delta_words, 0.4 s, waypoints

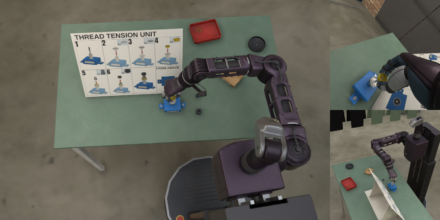R 38 1178 466, 1 100 1, -96 1 -28, 17, tips 13 23 104, 20 53 106, 5 54 105, -9 35 51, -18 33 46. Base. Camera 1278, 0 94 33, 100 0 0

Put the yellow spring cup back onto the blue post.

R right 1 down 10 tipaway 0 close 15t501506499i499496499m500497499r501499501l500500500 B500500500
